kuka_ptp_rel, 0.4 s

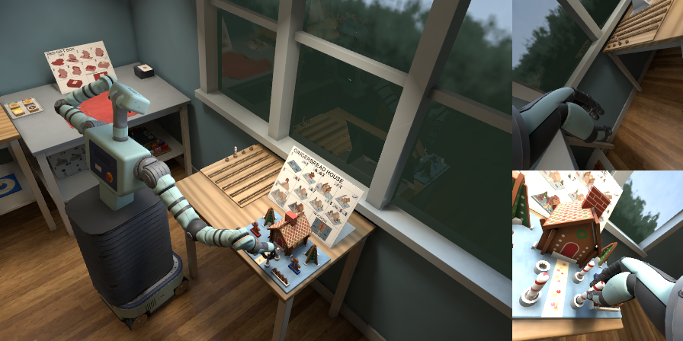R joints 7 54 94 73 78 -118 6, 186 -800 79, 16 -1 -99, 77 -62 13, 5, tips 12 33 104, 17 52 106, 3 49 106. L joints -15 87 63 134 136 -97 44, 336 329 220, 0 0 -100, -88 48 0, 22, tips 12 -22 105, 18 -57 105, 4 -57 105. Torso joints 181. Base. Camera -579 -1328 1297, 60 49 -64, 66 -75 5

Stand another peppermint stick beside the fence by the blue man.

R: PTP_REL {A1 0.02, A2 -1.42, A3 -0.12, A4 -0.30, A5 -1.14, A6 2.10, A7 -2.13}
R: GRIP(0.0)
L: GRIP(21.6)
